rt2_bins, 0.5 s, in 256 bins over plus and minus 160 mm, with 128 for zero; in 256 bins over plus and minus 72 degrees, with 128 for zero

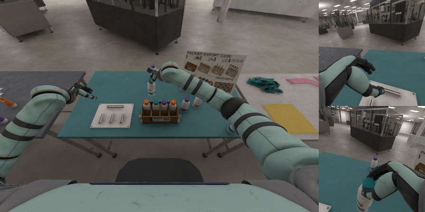R 573 49 230, 10 57 -82, 98 -17 0, 25, tips 13 20 104, 21 56 106, 6 58 105. L 448 350 242, 39 -43 -82, -74 -67 0, 44, tips 13 -11 105, 20 -67 105, 5 -68 105. Base. Head 0 53. Camera 72 2 650, 59 0 -81, 0 -100 0

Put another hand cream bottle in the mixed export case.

0 67 140 166 128 128 128 222 128 128 128 128 128 128 128 128 128 128 128 128 128 128 128 116 128 128 128 128 128 128 128 128 128 128 128 128 128 128
